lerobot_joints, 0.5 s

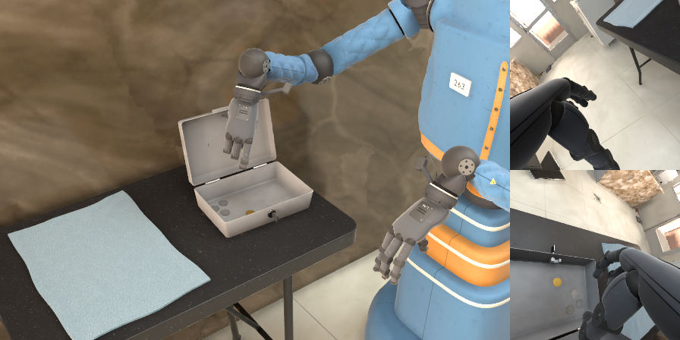R joints 58 28 -30 79 47 -84 -29, 647 -264 150, 4 -25 -97, 68 72 -16, 35, tips 17 11 113, 27 82 114, 6 43 75, -13 40 66. L joints 35 25 -35 112 15 -90 40, 541 171 87, 0 0 -100, -100 0 0, 96, tips 17 13 122, 29 -106 123, 6 -107 125, -18 -107 121. Torso joints 315. Camera 1315 779 895, -48 -70 -54, -82 57 -1
{"right_j1.pos": 58.4, "right_j2.pos": 27.7, "right_j3.pos": -30.2, "right_j4.pos": 78.8, "right_j5.pos": 47.5, "right_j6.pos": -84.5, "right_j7.pos": -28.6, "right_grip.pos": 37, "right_thumb_x.pos": 16.7, "right_thumb_y.pos": 10.9, "right_thumb_z.pos": 112.5, "right_index_x.pos": 27.0, "right_index_y.pos": 81.5, "right_index_z.pos": 114.1, "right_middle_x.pos": 5.6, "right_middle_y.pos": 43.4, "right_middle_z.pos": 74.8, "right_ring_x.pos": -13.1, "right_ring_y.pos": 39.9, "right_ring_z.pos": 66.2, "left_j1.pos": 35.3, "left_j2.pos": 25.2, "left_j3.pos": -35.1, "left_j4.pos": 111.8, "left_j5.pos": 14.9, "left_j6.pos": -89.7, "left_j7.pos": 39.9, "left_grip.pos": 100, "left_thumb_x.pos": 16.9, "left_thumb_y.pos": 12.6, "left_thumb_z.pos": 122.0, "left_index_x.pos": 29.1, "left_index_y.pos": -106.0, "left_index_z.pos": 123.5, "left_middle_x.pos": 5.6, "left_middle_y.pos": -106.9, "left_middle_z.pos": 124.6, "left_ring_x.pos": -18.0, "left_ring_y.pos": -107.0, "left_ring_z.pos": 121.0, "t1.pos": 315.3}

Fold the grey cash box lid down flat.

{"right_j1.pos": 66.0, "right_j2.pos": 29.2, "right_j3.pos": -32.7, "right_j4.pos": 73.7, "right_j5.pos": 56.7, "right_j6.pos": -92.1, "right_j7.pos": -50.8, "right_grip.pos": 46, "right_thumb_x.pos": 16.5, "right_thumb_y.pos": 4.0, "right_thumb_z.pos": 122.3, "right_index_x.pos": 27.2, "right_index_y.pos": 88.7, "right_index_z.pos": 124.0, "right_middle_x.pos": 5.6, "right_middle_y.pos": 43.4, "right_middle_z.pos": 74.9, "right_ring_x.pos": -13.3, "right_ring_y.pos": 39.9, "right_ring_z.pos": 65.8, "left_j1.pos": 35.3, "left_j2.pos": 25.2, "left_j3.pos": -35.1, "left_j4.pos": 111.8, "left_j5.pos": 14.9, "left_j6.pos": -89.7, "left_j7.pos": 39.9, "left_grip.pos": 100, "left_thumb_x.pos": 16.8, "left_thumb_y.pos": 12.6, "left_thumb_z.pos": 122.0, "left_index_x.pos": 29.1, "left_index_y.pos": -105.9, "left_index_z.pos": 123.5, "left_middle_x.pos": 5.6, "left_middle_y.pos": -106.9, "left_middle_z.pos": 124.6, "left_ring_x.pos": -18.0, "left_ring_y.pos": -107.0, "left_ring_z.pos": 121.0, "t1.pos": 315.3}
